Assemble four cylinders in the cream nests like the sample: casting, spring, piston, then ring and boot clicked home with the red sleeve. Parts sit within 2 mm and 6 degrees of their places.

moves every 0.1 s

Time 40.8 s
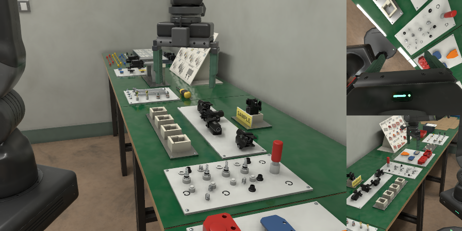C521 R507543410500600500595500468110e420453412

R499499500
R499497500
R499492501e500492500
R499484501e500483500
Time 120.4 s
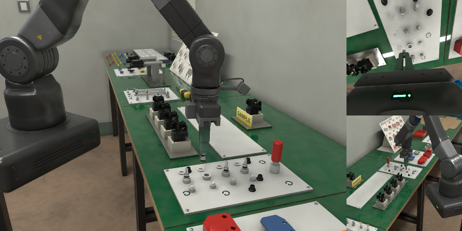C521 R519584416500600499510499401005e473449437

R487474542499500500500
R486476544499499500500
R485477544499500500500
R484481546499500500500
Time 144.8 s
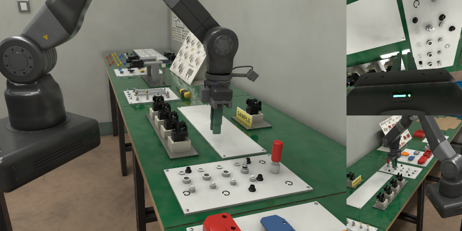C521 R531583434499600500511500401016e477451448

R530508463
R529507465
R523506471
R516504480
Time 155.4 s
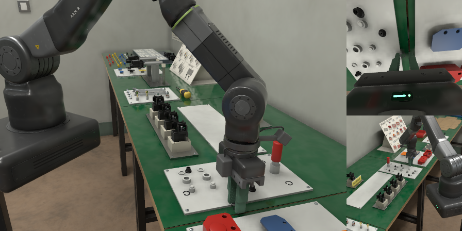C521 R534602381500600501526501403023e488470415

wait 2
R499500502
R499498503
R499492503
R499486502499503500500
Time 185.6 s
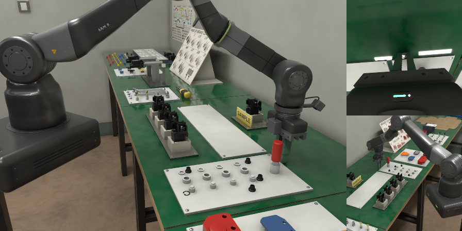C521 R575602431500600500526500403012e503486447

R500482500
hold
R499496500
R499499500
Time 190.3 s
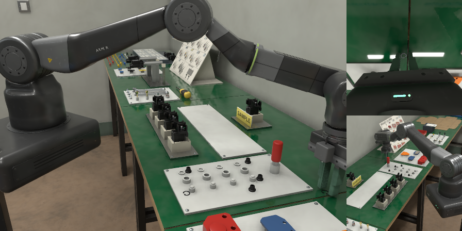C521 R589601395500600500534500406021e509508427

R499464501
R499455501500502500500
R498462500500512500500
R498476500500523500500
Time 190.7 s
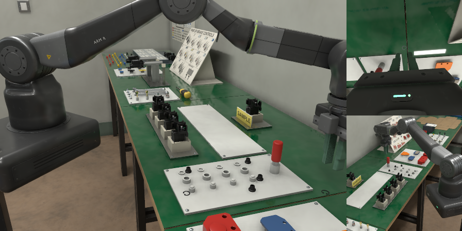C521 R589585395500600500522500403021e507499427

R499488500500531500500
R499494500500534499500
R498497500500535500500
R498499499500536500500
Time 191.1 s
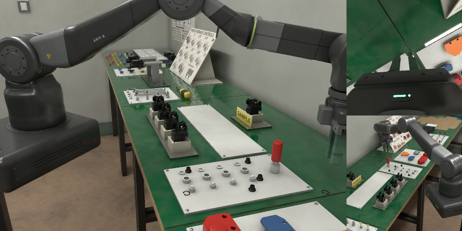C521 R589583395500600500471500404021e506497427

R498502499500536500500
R498504500500535500500
R498509500500535499500
R499515500500536499500
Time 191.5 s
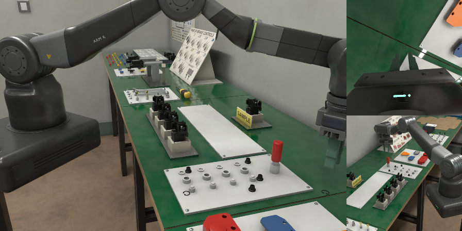C521 R589586395500600500425500433021e506497427

R498523500500535500500
R498530500500532500500
R498526500500524500500
R499517500500516500500
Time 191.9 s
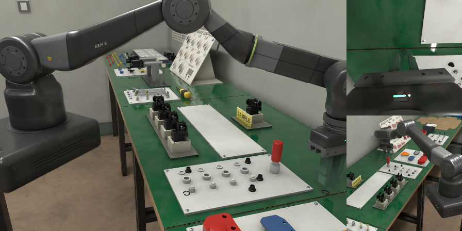C521 R588598395500600500405500470021e508503427

R499508500
R499501500500502499500
hold
R498499500
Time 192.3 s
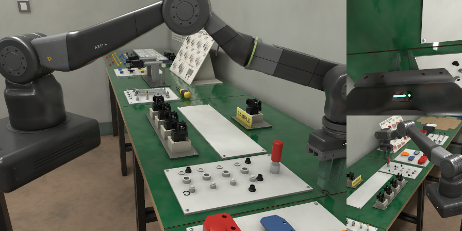C521 R588599395500600500403500474021e509504427

hold
hold
hold
R499504500
R499510501
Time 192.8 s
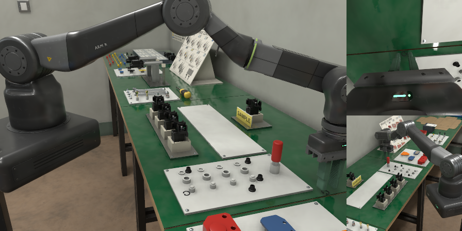C521 R588601395500600500403500474021e509505427

R499511501
R499508500
R498504500
R497500500
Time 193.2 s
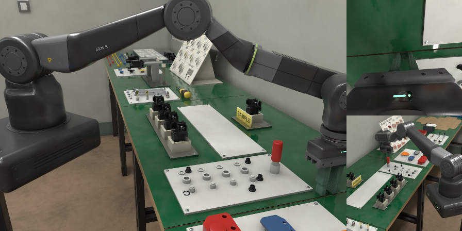C521 R588604395500600500403500474021e509507427

R489500498
R481500495
R474500493
R471500492
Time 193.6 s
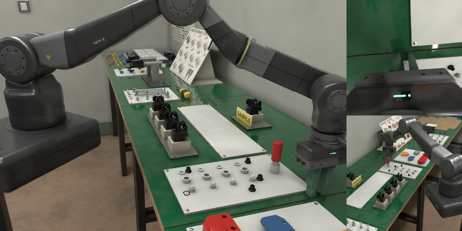C521 R580604393501600500403501474020e507500425

R470500492
R470500492
R470500492
R470500492
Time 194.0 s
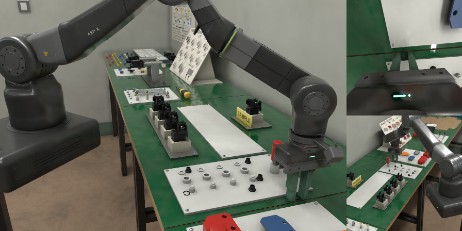C521 R568604389501600500403501474020e502489423

R470500492
R470500492
R470500492
R471500492
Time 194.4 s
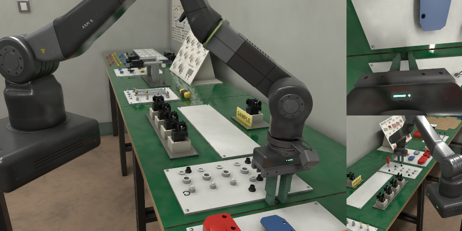C521 R555604386500600500403500474020e497481420

R470500492
R470500492
R471500492
R471500492
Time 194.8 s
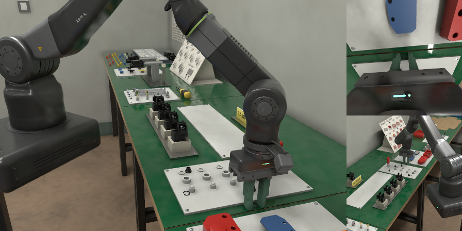C521 R542604383501600500403501474020e493475417

R471500492
R471500492
R471500492
R472500492
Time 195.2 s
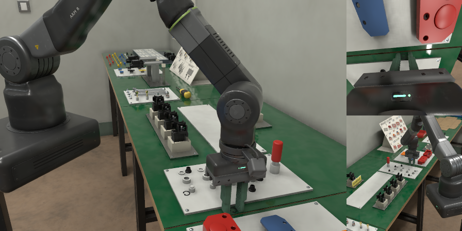C521 R530604379501600500403501474020e488470414

R471500492
R471500492
R471500493
R471500493
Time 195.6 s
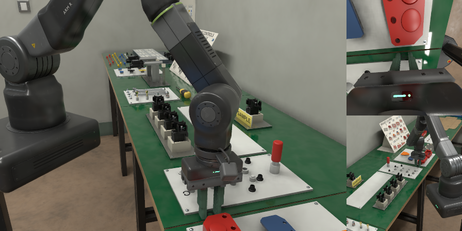C521 R518604376501600500403501474020e483466411

R475500493
R480500494
R487500497
R493500499
